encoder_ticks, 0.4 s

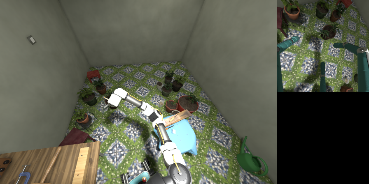R joints 83 22 -46 85 -136 96 -62, 781 -40 941, 57 7 -82, 21 -98 6, 100, tips 0 -85 200, 36 21 200, -36 21 200. Torso joints 215. Base. Head -28 50. Camera 201 -37 1731, 56 -30 -77, -47 -88 0
2993,2293,1527,3010,496,3139,1344,100,0,-85,200,36,21,200,-36,21,200,215,0,0,2048,1730,2617

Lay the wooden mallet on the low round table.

2993,2291,1526,3007,495,3137,1343,100,0,-85,200,37,22,200,-37,21,200,215,-64,-35,2173,1730,2617
